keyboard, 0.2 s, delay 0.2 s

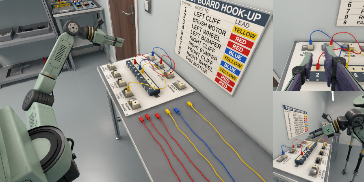R -111 385 846, 82 44 36, 41 -2 -91, 22. Base. Camera 593, -3 66 75, 100 4 0

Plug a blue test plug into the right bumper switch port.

B -10 -26 0.0
